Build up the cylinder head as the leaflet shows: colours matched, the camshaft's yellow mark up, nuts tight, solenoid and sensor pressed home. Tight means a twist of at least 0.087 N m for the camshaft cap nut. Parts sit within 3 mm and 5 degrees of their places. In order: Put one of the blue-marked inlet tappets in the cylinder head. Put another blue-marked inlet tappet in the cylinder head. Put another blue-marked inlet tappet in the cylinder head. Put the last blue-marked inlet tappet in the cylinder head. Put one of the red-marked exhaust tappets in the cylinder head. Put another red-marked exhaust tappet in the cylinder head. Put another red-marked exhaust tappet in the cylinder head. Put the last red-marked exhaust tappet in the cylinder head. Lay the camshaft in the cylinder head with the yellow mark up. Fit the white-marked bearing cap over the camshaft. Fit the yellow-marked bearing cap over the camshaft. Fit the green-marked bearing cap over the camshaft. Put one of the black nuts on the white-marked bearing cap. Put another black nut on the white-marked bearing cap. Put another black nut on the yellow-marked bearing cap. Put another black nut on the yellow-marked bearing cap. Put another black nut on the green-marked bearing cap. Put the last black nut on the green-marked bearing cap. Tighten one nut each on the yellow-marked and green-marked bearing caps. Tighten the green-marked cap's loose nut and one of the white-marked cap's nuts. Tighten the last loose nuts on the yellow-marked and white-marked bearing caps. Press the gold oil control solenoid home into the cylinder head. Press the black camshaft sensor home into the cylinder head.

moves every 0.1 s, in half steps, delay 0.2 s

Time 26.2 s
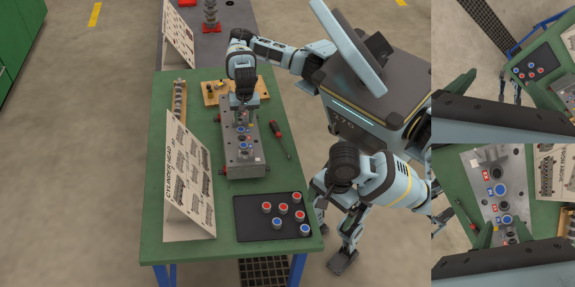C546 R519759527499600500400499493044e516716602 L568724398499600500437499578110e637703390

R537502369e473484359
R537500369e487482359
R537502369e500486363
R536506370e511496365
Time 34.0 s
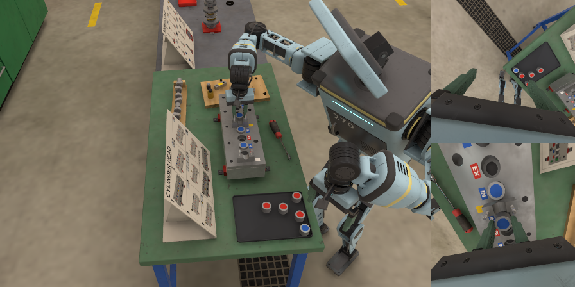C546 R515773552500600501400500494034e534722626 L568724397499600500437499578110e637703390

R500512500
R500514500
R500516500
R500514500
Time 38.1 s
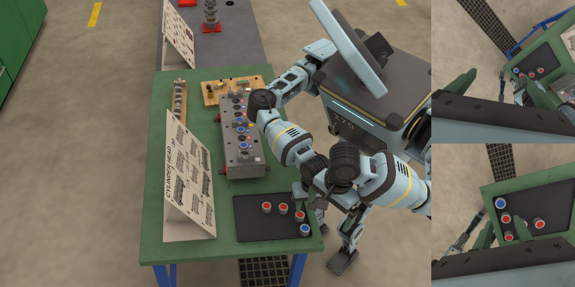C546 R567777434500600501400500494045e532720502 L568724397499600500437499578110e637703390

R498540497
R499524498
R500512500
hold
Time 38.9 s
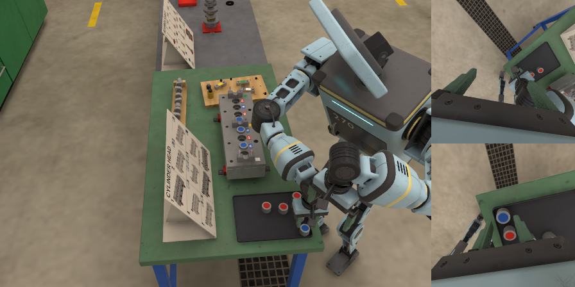C546 R567791431500600500400500494045e535727500 L568724397499600500437499578110e637703390

hold
R500514500
R501528502
R502532503
R501530502
R500522500
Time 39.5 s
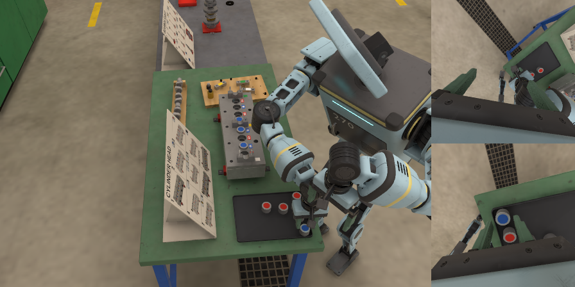C546 R567794431500600500400500494045e535729500 L568724397499600500437499578110e637703390

R500514500
hold
hold
R500500500
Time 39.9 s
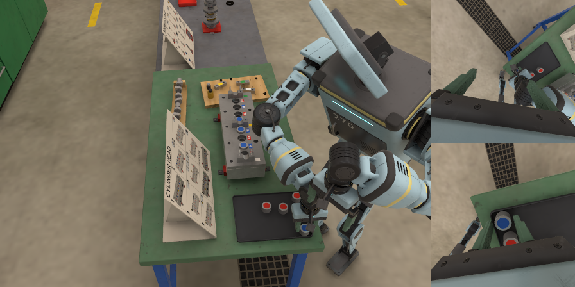C546 R568799431500600500400500494045e536732500 L568724397499600500437499578110e637703390

hold
R500500500500500500460
R500500500500500500460
R500500500500500500464
hold
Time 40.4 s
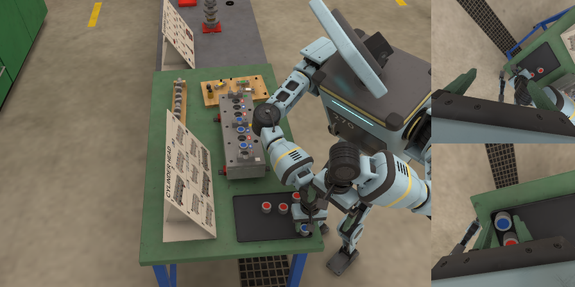C546 R568800431500600500400500494043e536732500 L568724397499600500437499578110e637703390

R500496500
R500482500
R500460500
R499426503e492452503
R496400508
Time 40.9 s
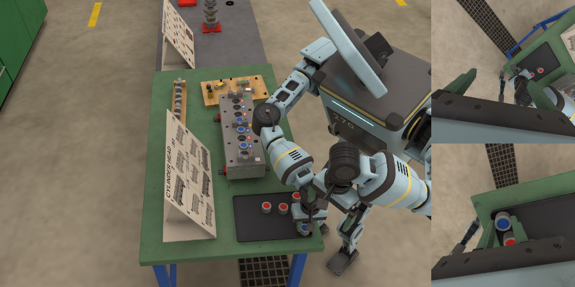C546 R568798431500600500400500494034e536731500 L568724397499600500437499578110e637703390

R488386525
R481388547
R470398571
R464416589
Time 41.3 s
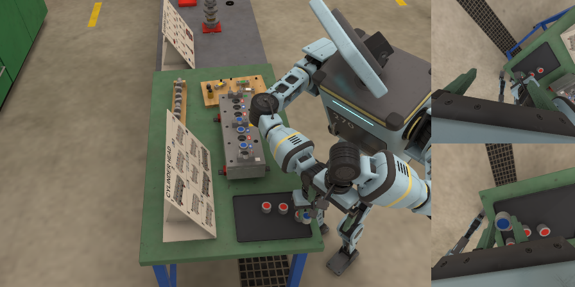C546 R567779434500600500400500494034e532720502 L568724397499600500437499578110e637703390

R458436605
R453454616
R451472622
R451484624
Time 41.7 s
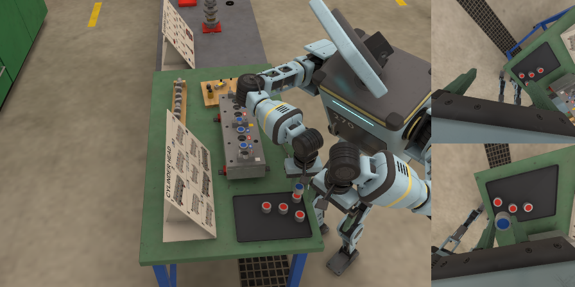C546 R559760452500600499400500494034e520710518 L568724397499600500437499578110e637703390

R450492623e461498625
R450498623e469502634
R449500625e481506638
R450502627
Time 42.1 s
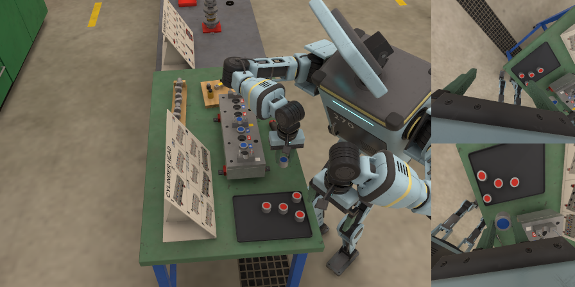C546 R549756477499600499400499494034e510708543 L568724397499600500437499578110e638703390

R449500625
R449502625
R449500625
R452500626
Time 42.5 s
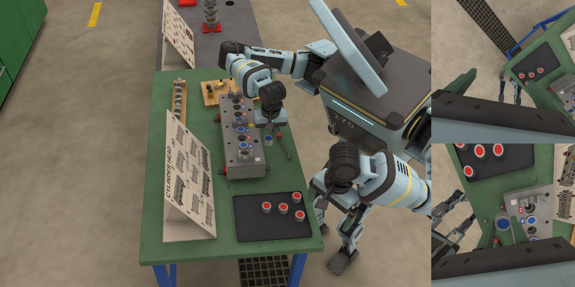C546 R538756504499600499400499494034e508711574 L568724397499600500437499578110e638703390

R452500626
R452502626
R453502628503500501500
R458500627
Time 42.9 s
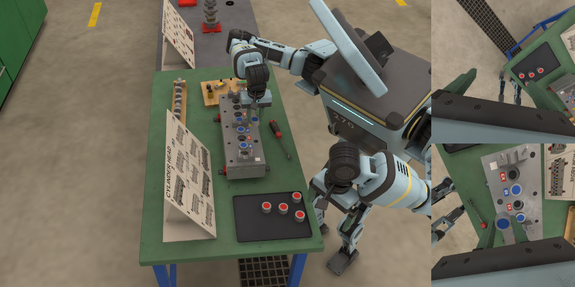C546 R529756527500600500400500494034e518716605 L568724397499600500437499578110e638703390

R461500625e596522590
R464504618e592524573
R470514599e577526554
R477528578
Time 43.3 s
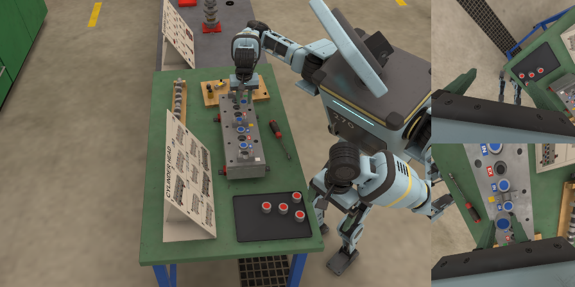C546 R518756558500600500400500494034e538721629 L568724397499600500437499578110e638703390

R487548545
R493560519
R499552506
R501534502
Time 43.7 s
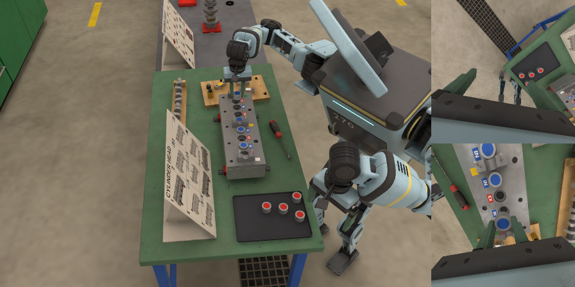C546 R514762574500600500400500494034e552725638 L568724398499600500437499578110e638703390

R500518500
R500508500
hold
hold
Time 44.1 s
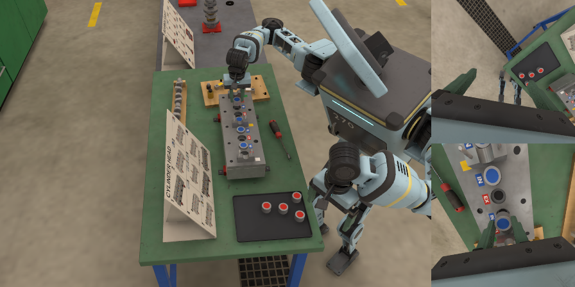C546 R513770575500600501400500494034e554725639 L568724397499600500437499578110e638703390

R499500498
hold
R500500500
hold
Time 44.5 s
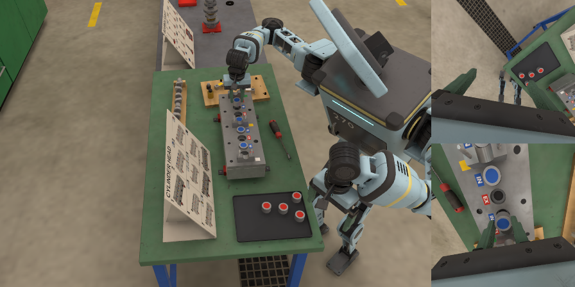C546 R513770575500600501400500494034e554725639 L568724397499600500437499578110e638703390

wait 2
R500506500
R503514501
R503516501
R501512502
R500510500
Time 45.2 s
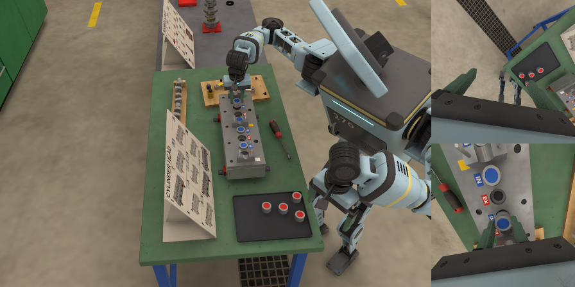C546 R513772575500600501400500494034e554725639 L568724397499600500437499578110e638703390

R500510500
R500512500
R500516500
R500516500
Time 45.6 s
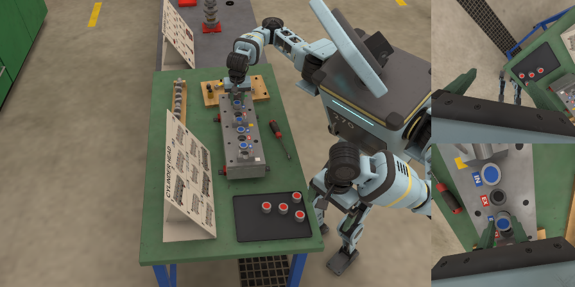C546 R514774575500600500400500494034e555724639 L568724397499600500437499578110e638703390

R500514500e501508502
R500510500
hold
R500502500
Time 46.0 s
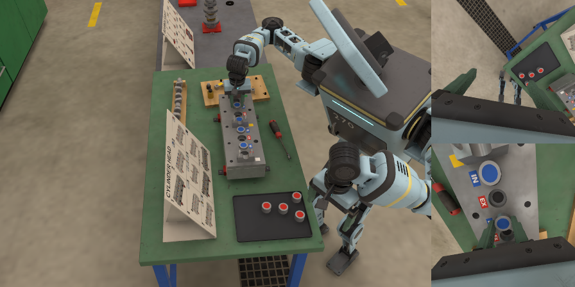C546 R514778575500600501400500494034e555725639 L568724397499600500437499578110e638703390

hold
hold
R500502500501498502511
hold
R500500500500500500500
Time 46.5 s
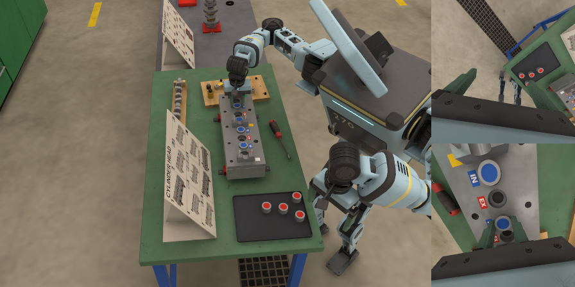C546 R513778575500600500400500494034e555725639 L568724397499600500437499578110e638703390

hold
R500490500
R500472500
R502450499
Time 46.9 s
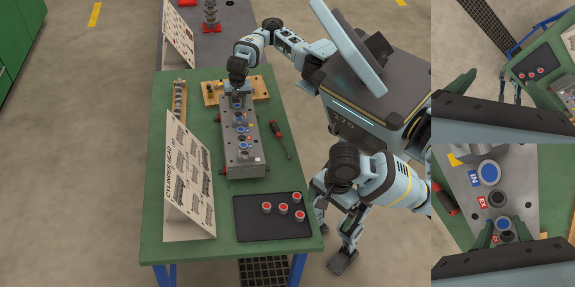C546 R513778575500600501400500493045e555725639 L568724397499600500437499578110e638703390

R499426496
R503422479
R508436454
R514460421
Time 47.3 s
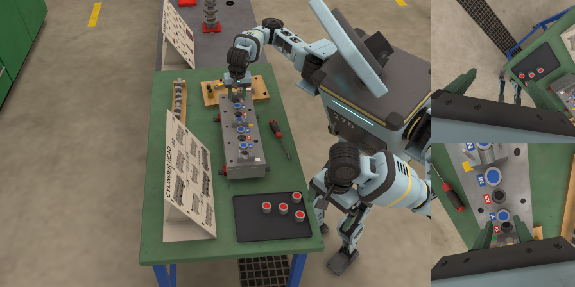C546 R514766574499600500400499493045e554725639 L568724397499600500437499578110e637703390

R520482393
R525494375499500498500
R524500371
R526502370e402478390
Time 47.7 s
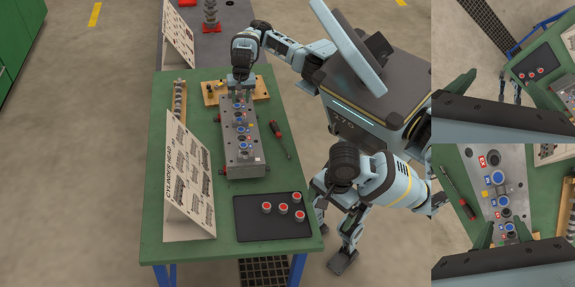C546 R516759559499600501400499493045e539722630 L568724398499600500437499578110e637703390

R524500371e413474380
R524500371e426474371
R524502371e438480368
R522500372
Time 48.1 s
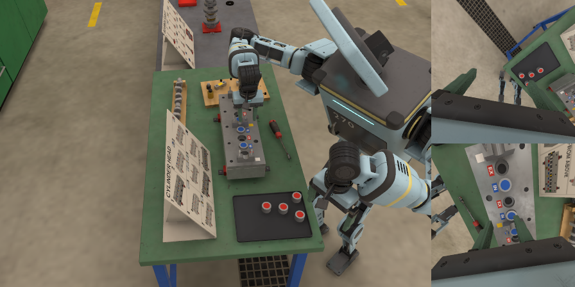C546 R522758528499600501400500493045e518717607 L568724397499600500437499578110e638703390

R522500372
R524502371
R523502369e492486366
R522504372
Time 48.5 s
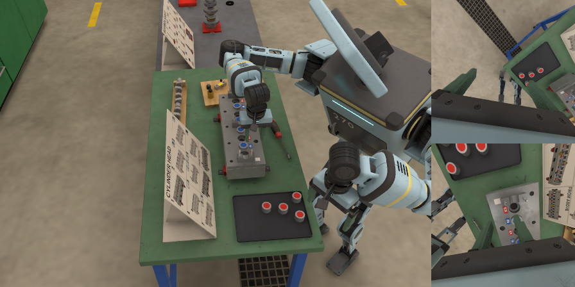C546 R527758504500600501400500493045e508713577 L568724397499600500437499578110e637703390

R522508375
R519530384
R514556399
R511582423
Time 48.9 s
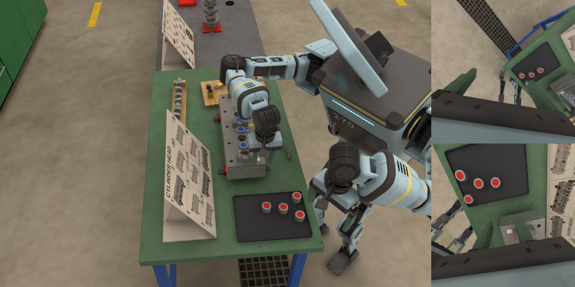C546 R533760473500600501400500493045e508712548 L568724397499600500437499578110e638703390

R508596447
R503594472
R498582487e503536491
R497566495
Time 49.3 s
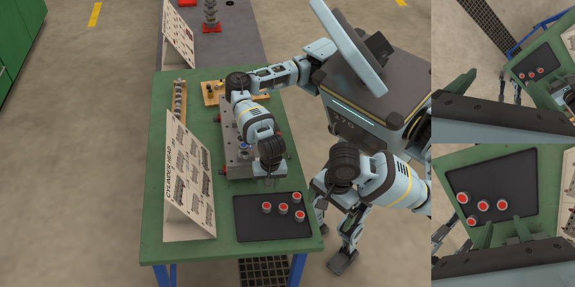C546 R536775459500600501400500493045e512720531 L568724397499600500437499578110e638703390

R497544499
R500524500
R498512501
hold
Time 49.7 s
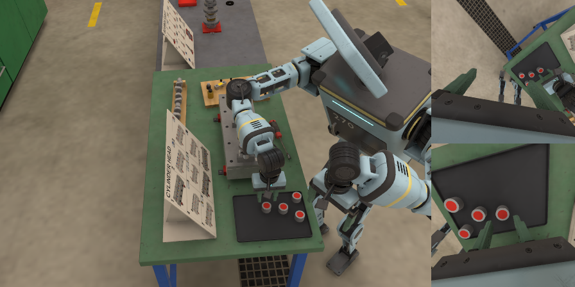C546 R536790457500600501400500493045e513726529 L568724397499600500437499578110e637703390

R500502500
hold
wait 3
R499516498
R501530497
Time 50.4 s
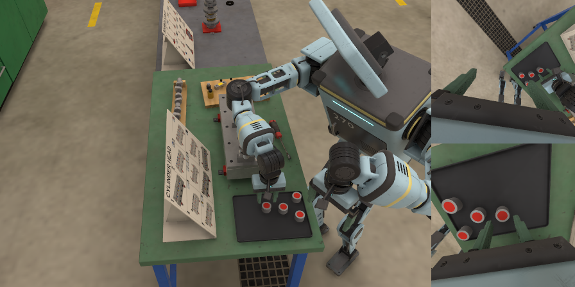C546 R536791456500600500400500493045e513727529 L568724397499600500437499578110e637703390

R503536498
R502532496
R501526497
R500516500
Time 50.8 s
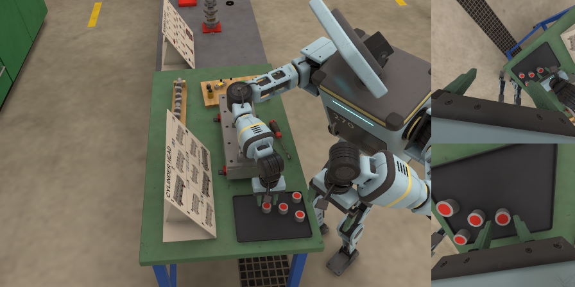C546 R536796456500600500400500493045e514730529 L568724397499600500437499578110e637703390

hold
hold
R500500500
hold
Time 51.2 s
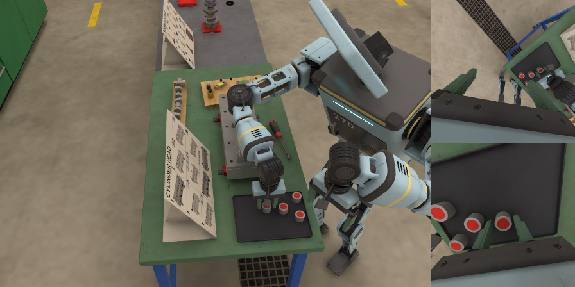C546 R536799456500600500400500493045e514732528 L568724397499600500437499578110e637703390

R500500500500500500460
R500500500500500500460
R500500500500500500462
hold
R500498500
